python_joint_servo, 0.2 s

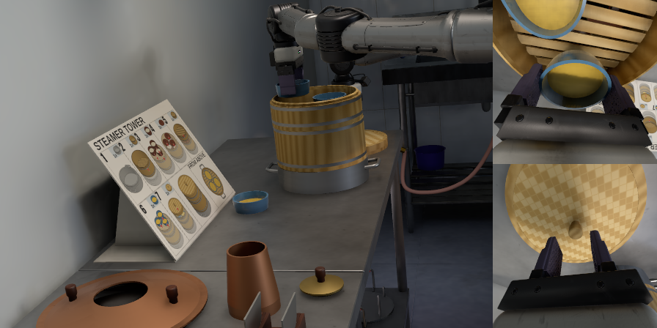R joints 65 61 -74 81 79 -82 -54, 546 -475 90, 0 0 -100, -95 30 0, 44. L joints 91 -17 -83 39 85 -96 61, 595 -157 257, 0 1 -100, -9 100 1, 87. Torso joints 294. Base. Camera 26 1503 557, 39 -88 -27, -92 -36 -13
right.servo_j([1.141, 1.069, -1.299, 1.410, 1.384, -1.432, -0.942])
right.gripper.move(0.044)
left.servo_j([1.588, -0.298, -1.441, 0.688, 1.482, -1.669, 1.071])
left.gripper.move(0.087)
torso.move(0.294)
base.move(0.000, 0.000, 0.000)

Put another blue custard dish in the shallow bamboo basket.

right.servo_j([1.141, 1.068, -1.299, 1.408, 1.384, -1.432, -0.943])
left.servo_j([1.537, -0.294, -1.474, 0.692, 1.465, -1.619, 1.071])
left.gripper.move(0.074)
